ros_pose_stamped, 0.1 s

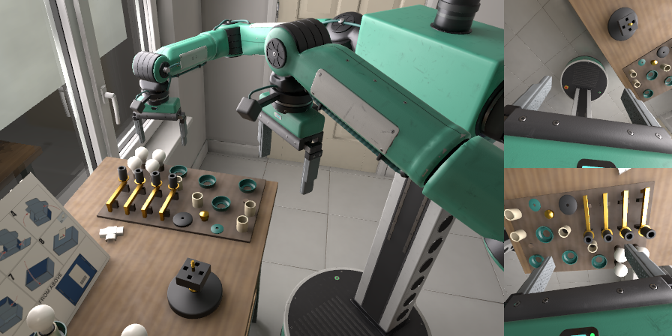R 543 -437 241, -1 6 -100, 77 -63 -4, 110. L 499 44 442, 0 0 -100, 0 -100 0, 110. Base. Camera 850 454 840, -45 -66 -60, -84 54 4
right_pose: {position: {x: 0.5426, y: -0.4373, z: 0.2406}, orientation: {x: -0.904, y: -0.427, z: -0.006, w: 0.028}}
right_gripper: {position: 0.1100}
left_pose: {position: {x: 0.4994, y: 0.0437, z: 0.4418}, orientation: {x: -1.000, y: 0.000, z: 0.001, w: 0.001}}
left_gripper: {position: 0.1100}
base: {forward: 0.0000, left: 0.0000, turn_left: 0.000}

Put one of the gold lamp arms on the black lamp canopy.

right_pose: {position: {x: 0.5563, y: -0.4173, z: 0.2353}, orientation: {x: -0.917, y: -0.399, z: -0.004, w: 0.011}}
left_pose: {position: {x: 0.4996, y: 0.0436, z: 0.4417}, orientation: {x: -1.000, y: 0.000, z: 0.001, w: 0.000}}
base: {forward: -0.0001, left: -0.0001, turn_left: 0.000}
